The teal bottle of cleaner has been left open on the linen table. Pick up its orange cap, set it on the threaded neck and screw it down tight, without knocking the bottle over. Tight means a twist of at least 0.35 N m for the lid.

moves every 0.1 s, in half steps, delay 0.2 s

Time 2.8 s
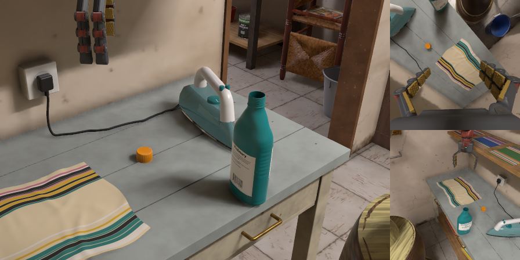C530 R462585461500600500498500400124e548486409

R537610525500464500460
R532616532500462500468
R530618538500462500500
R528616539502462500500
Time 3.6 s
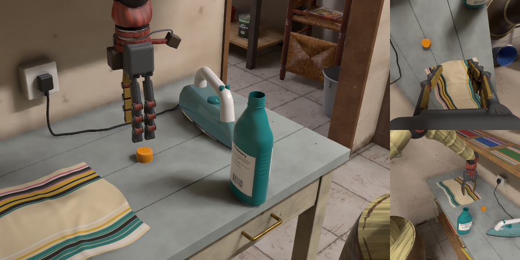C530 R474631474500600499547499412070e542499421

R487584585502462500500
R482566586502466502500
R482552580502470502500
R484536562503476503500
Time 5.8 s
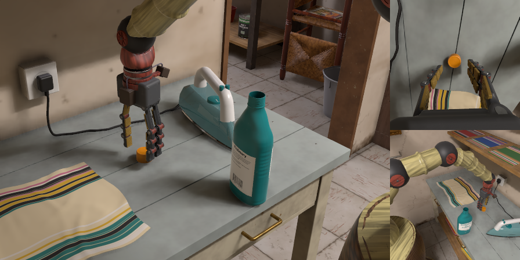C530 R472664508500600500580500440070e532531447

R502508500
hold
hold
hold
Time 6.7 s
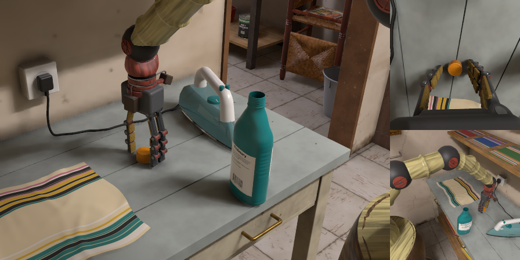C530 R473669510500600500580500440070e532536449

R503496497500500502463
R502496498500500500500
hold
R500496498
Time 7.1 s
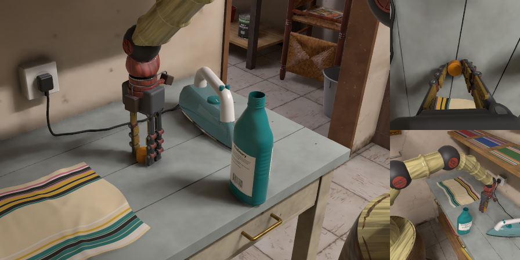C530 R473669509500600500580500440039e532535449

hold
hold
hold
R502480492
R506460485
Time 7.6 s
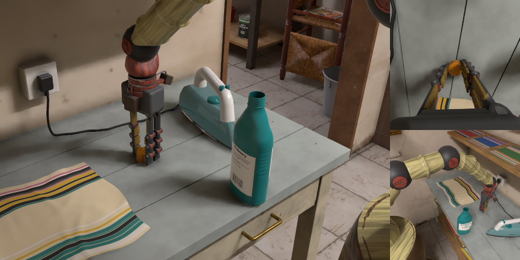C530 R473669510500600500580500440038e532536449

R519434470
R539420454500498500500
R555410441
R564408437
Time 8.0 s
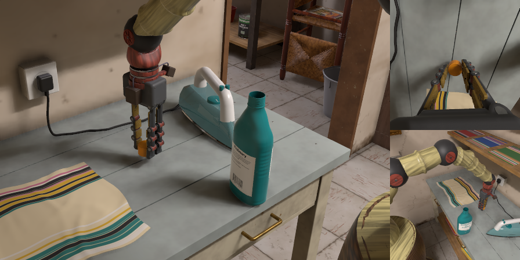C530 R476660506500600500580501440038e534529446

R566406435
R563402441
R562400443497498497500
R562396446
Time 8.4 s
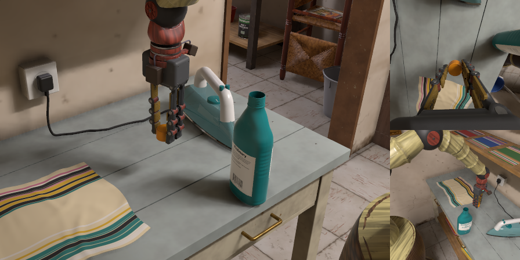C530 R488641493499600501581502441037e545508435

R561394448
R563394449
R565400449498498498500
R568406452
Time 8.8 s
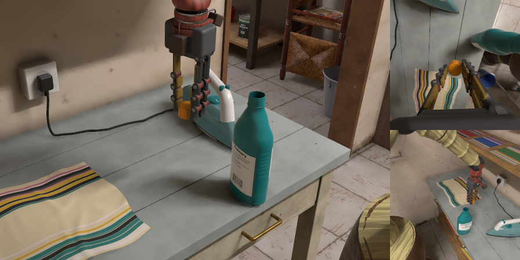C530 R501620482499600501581501442037e558491422

R571424459
R569444469
R558470480498498498500
R539486491
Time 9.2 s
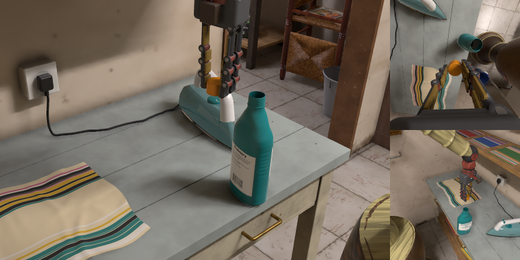C530 R515603473499600501582501442037e573480408

R522496495
hold
hold
hold
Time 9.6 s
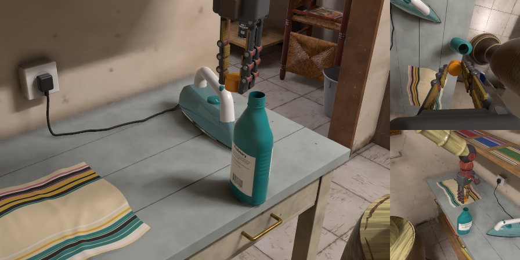C530 R522601471500600500582500443037e579477403

hold
hold
hold
R502496498
hold
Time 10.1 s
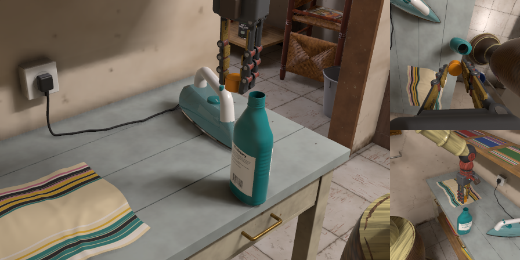C530 R522601471500600500582500443037e579477403

hold
R516502504504500493500
R527508508507500485500
R534514512509500479500
R536516512511500478500
R534516512511500480500
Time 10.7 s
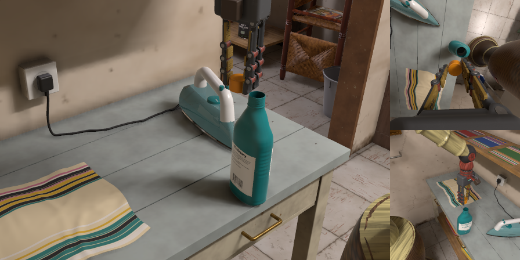C530 R525602472505600502582497443037e578477403

R527512508508500481500
R521508507505500487500
R516504504503500495500
R514500503
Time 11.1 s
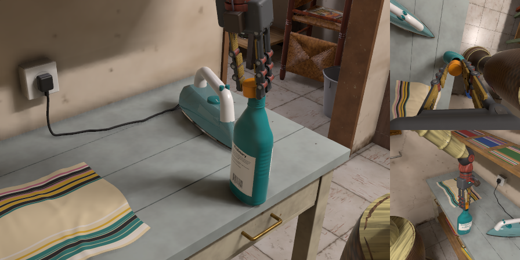C530 R531606475519598509581489442037e575479405

R512498501499500504500
R510500500496500509500
R506502501494500515500
R506504501492500519500
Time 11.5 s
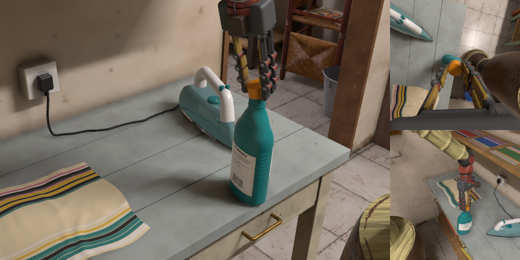C530 R533607476521597510581488442037e575479406

R504508499489500520500
R505510497491500521500
R503510497494500517500
R503512497496500509500
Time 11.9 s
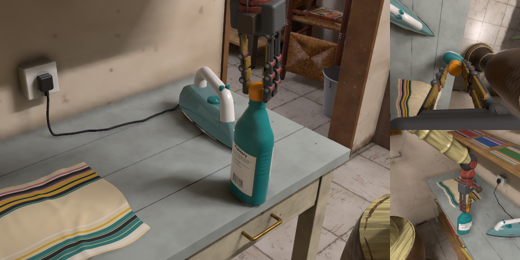C530 R534609477509600504582495443037e579478407

R503516497497500503500
hold
hold
R503506497500500500500
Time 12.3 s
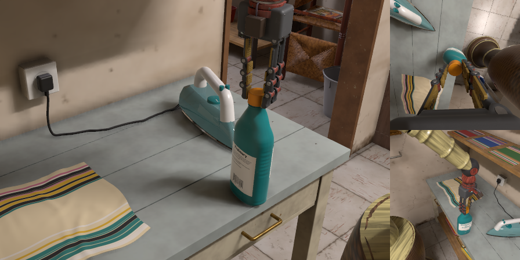C530 R534611477500600500582500443038e580479408

hold
hold
R505510497500522500500
R505514497500548500500
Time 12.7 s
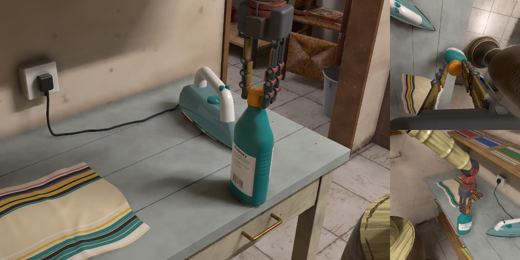C530 R534611477500600500582500443038e580479408

R505518495500576500500
R505518495500598500500
R505520495500608500500
R505522495500610500500
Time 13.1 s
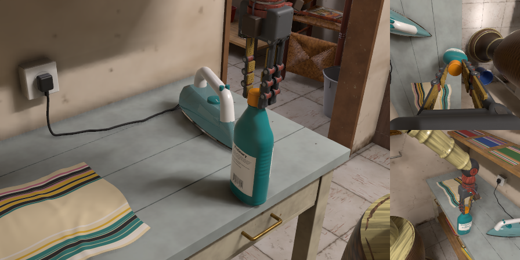C530 R534611477500600500561500421038e580479408

R505522495500610500500
R505522495500612500500
R506522493498612502500
R506522493500610502500
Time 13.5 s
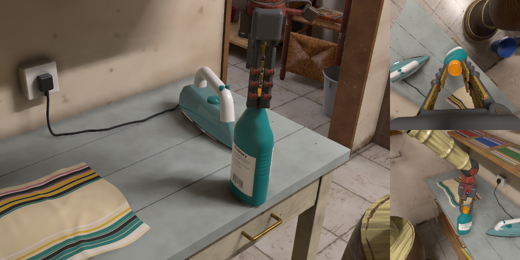C530 R534612477500600501488501401038e580479408

R506522493500610500500
R506522493498610500500
R506522493498610502500
R506522493498612502500
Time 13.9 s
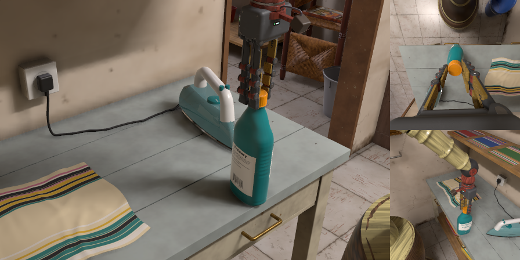C530 R534612477500600501421501439037e580479408

R506522493498612502500
R506522493498610502500
R504522493500610502500
R504522493500610502500
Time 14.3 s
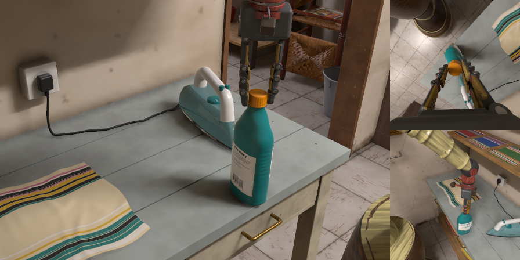C530 R534612477500600501401500513037e580479408

R504522493500610502500
R504522493500612502500
R503522495500612502500
R503522495500608502500
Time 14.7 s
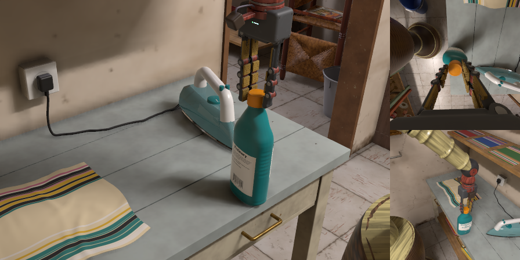C530 R534612477500600500439500579038e579479408

R503522495500590502500
R503520495500568500500
R503510497500540500500
R503502497
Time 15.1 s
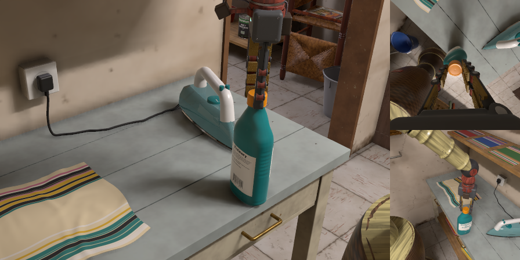C530 R534612477500600500508500600038e579479409

R503500497
hold
hold
R503500497500502500514
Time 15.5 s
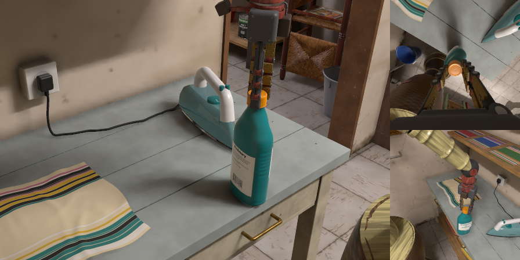C530 R534612476500600500525500597038e580479408

hold
hold
R503500497500500500500
hold
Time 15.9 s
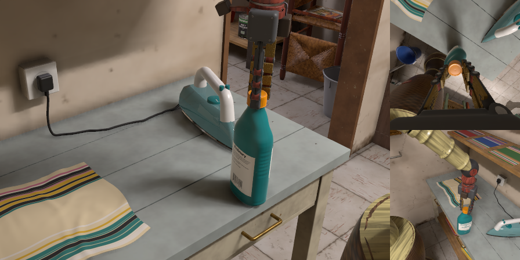C530 R534612476500600500526500597038e580479408

R502496498
hold
hold
R502482498500494500500
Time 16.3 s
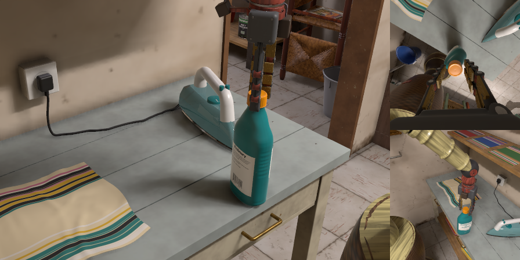C530 R534613476500600500525500597052e580479408

R502458498500482500500
R502450498500480500500
R502470498
hold
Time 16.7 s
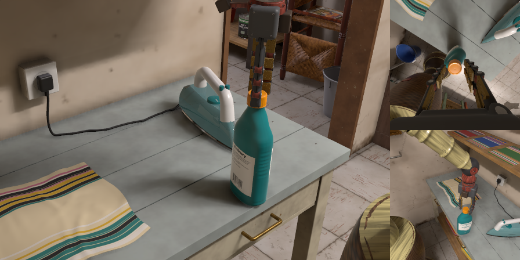C530 R534609477500600500520500598052e581478406

hold
hold
hold
R503496497500500500475
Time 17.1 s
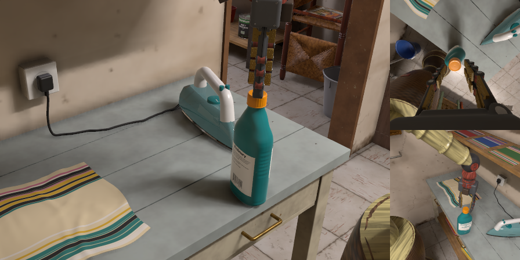C530 R534606477500600500515500599052e582477405

R503496497
hold
hold
hold
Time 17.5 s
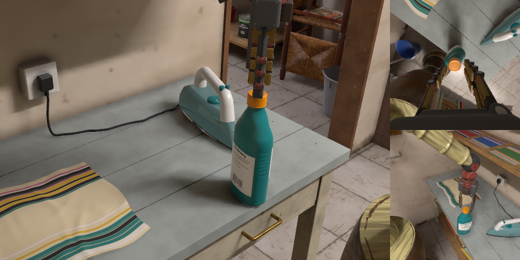C530 R534605477500600500515500599052e582477405

hold
hold
hold
hold
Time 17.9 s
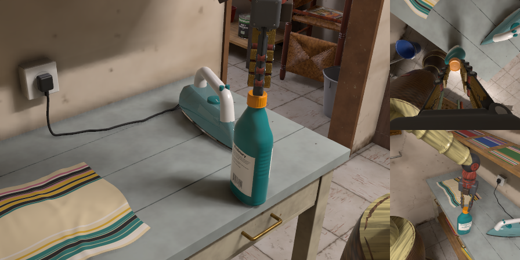C530 R534606477500600500515500599027e582477405

R500504498
R500510498
R501518496
R503520495
R506530493
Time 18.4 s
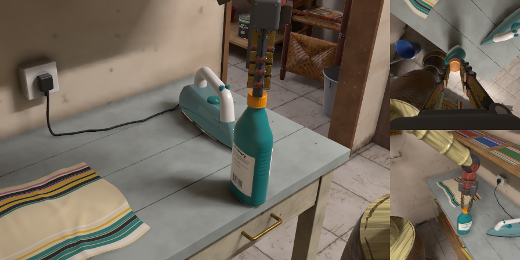C530 R534607477500600500515500599027e581478406

R506538493500500500500
R506540493
hold
hold
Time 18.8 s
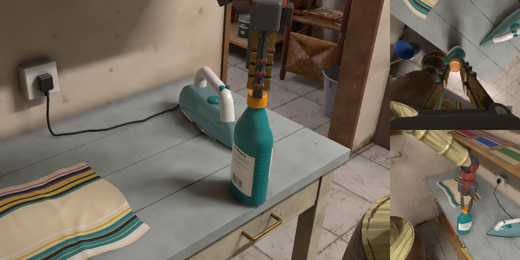C530 R534607476499600501515499599028e581478406

R506544493496514499500
R506546493496526499500
R506548493496534499500
R506548493496536499500
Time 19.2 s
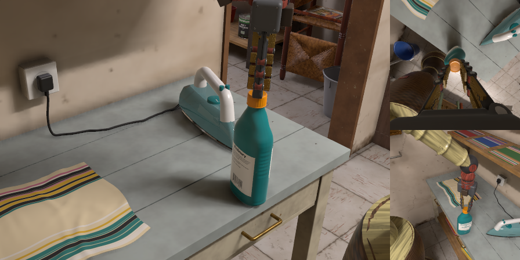C530 R534607476499600502519498598029e581478406

R506548493496536499500
R506548493496536499500
R506548493494538499500
R506548491494536499500
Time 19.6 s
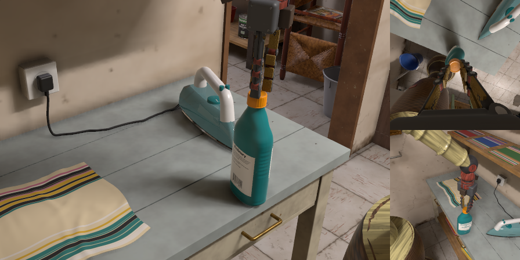C530 R534607476499600502540498591029e581478406

R506548491496524499500
hold
hold
R504532493496504499505
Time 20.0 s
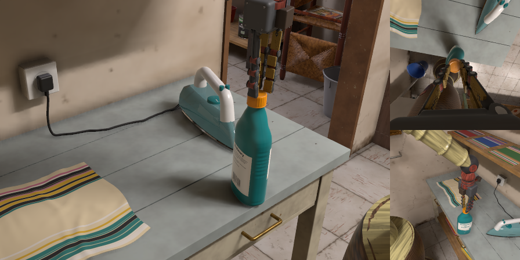C530 R534607477499600502558499581029e581478406

R503518495
R503500497496504499500
R503486497
R503482497
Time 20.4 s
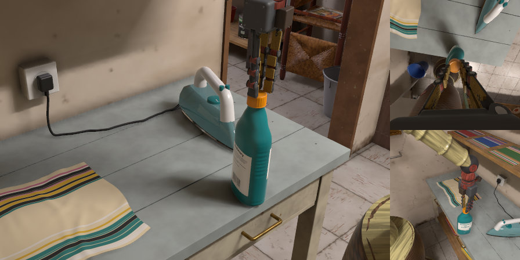C530 R534607477499600501559499581027e581478406

hold
hold
hold
hold
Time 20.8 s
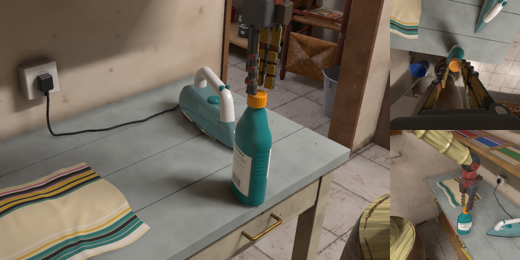C530 R534605477500600500560500580035e582477405

hold
hold
R509478490500500500540
R517458481500500500540
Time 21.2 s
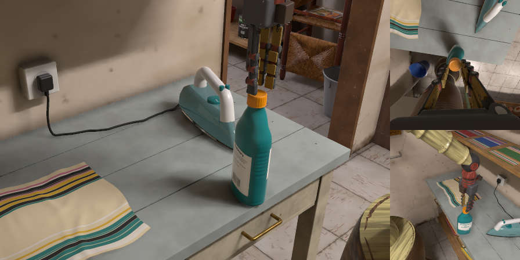C530 R534605477500600500560500580035e582477405

R522434474500500500540
R525426471500500500540
R519432480500500500540
R511452488498500500540
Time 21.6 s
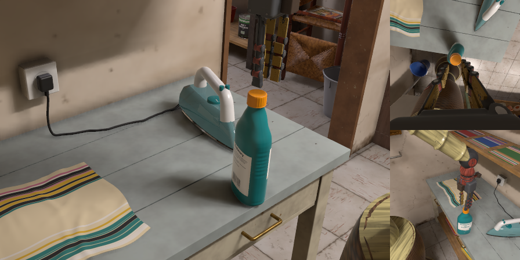C530 R536598474500600500560500580035e586474399

R505474497498500498538
hold
hold
hold
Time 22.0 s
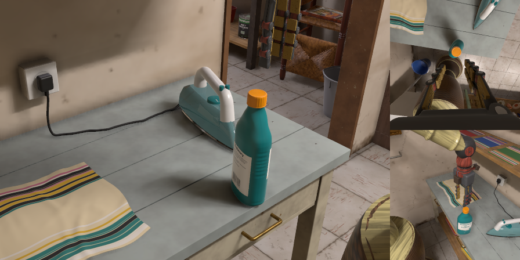C530 R539588471500600500560500580058e590472393

R503496497
hold
hold
hold
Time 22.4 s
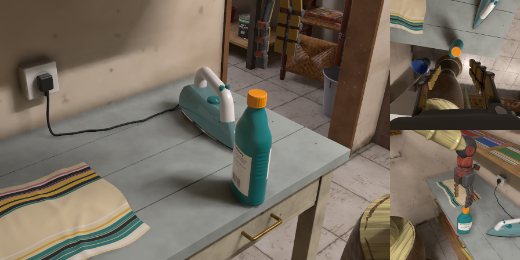C530 R539588471500600500560500580080e590472393

hold
hold
hold
hold
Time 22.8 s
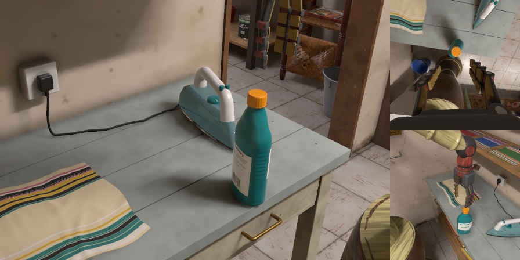C530 R539588471500600500560500580080e590472393

hold
hold
hold
hold
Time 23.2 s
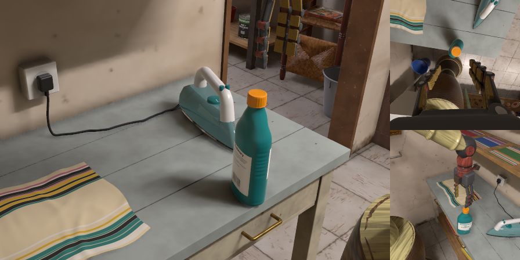C530 R539588471500600500560500580080e590472393

done
